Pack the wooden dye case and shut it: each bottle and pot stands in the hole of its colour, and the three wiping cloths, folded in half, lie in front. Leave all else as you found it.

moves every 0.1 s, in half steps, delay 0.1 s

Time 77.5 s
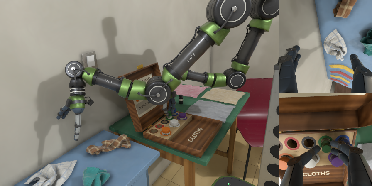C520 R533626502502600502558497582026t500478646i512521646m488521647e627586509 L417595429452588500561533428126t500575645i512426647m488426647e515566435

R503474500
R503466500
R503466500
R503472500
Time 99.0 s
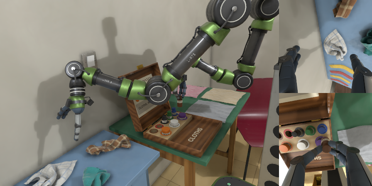C520 R547606506500600500566500575013t500485645i512515647m488515646e635588509 L417595429452588500561533428126t500575645i512426647m488426647e515566435

R432498416500504500500
R433496417
R435498418499504501500
R435498421
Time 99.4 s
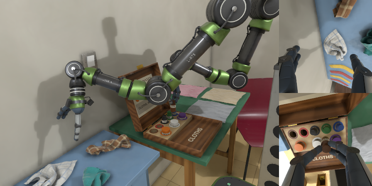C520 R535606492501600501568499574013t500484645i512515646m488515646e624585506 L417595429452588500561533428126t500575645i512426647m488426647e515566435

R436502428
R437504438
R439506448
R441508457
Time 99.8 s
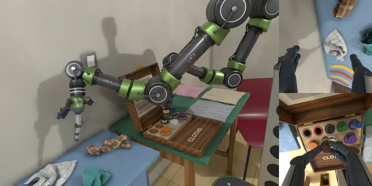C520 R524607480501600500568500573013t500484645i512515646m488515646e615581502 L417595429452588500561533428126t500575645i512426647m488426647e515566435

R443510461
R447514465
R454516470
R462520475
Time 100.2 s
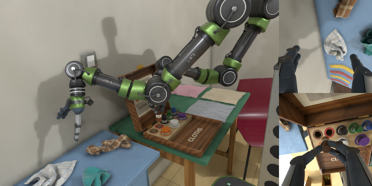C520 R513609473501600500568500573013t500484645i512515646m488515646e607576499 L417595429452588500561533428126t500575645i512426647m488426647e515566435

R473522484
R483526491
R493528496
R496526499
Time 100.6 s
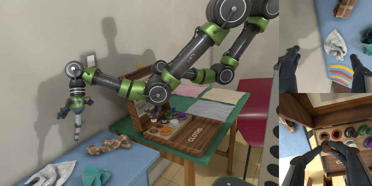C520 R508613470500600500568500573013t500484645i512515646m488515646e604574498 L417595429452588500561533428126t500575645i512426647m488426647e515566435

R499522499
R499518499
R500512500
R500508500
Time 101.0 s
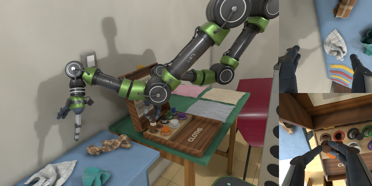C520 R508617470500600500568500573013t500484645i512515646m488515646e604574498 L417595429452588500561533428126t500575645i512426647m488426647e515566435

hold
hold
hold
R503498500501502499500
R503500497504502496500
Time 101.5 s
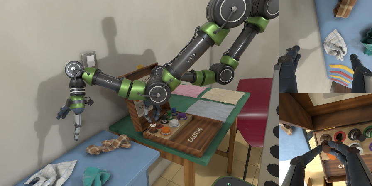C520 R507618470500600500568500573013t500484645i512515646m488515646e604574498 L417595429452588500561533428126t500575645i512426647m488426647e515566435

R503502497506500494500
hold
R501502499503500497500
R503504500
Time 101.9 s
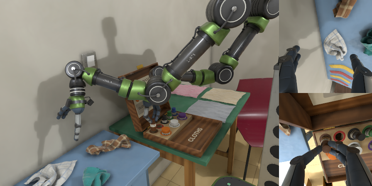C520 R507619470503600502569497573013t500484645i512515646m488515646e603573497 L417595429452588500561533428126t500575645i512426647m488426647e515566435

R503506500
R503508500
R503508500
R503510500
